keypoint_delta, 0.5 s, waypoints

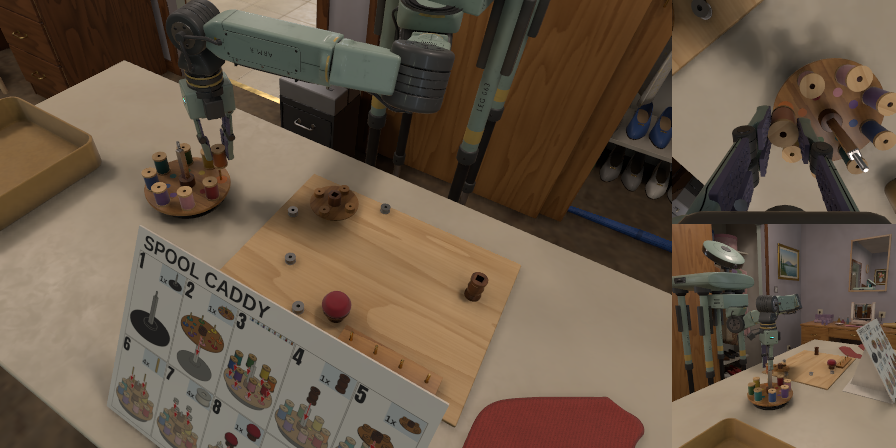R -207 589 736, 0 100 0, -90 0 -44, 26. Base. Camera 709, 4 73 68, 100 -5 0

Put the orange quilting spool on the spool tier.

R495508505492499497506499503
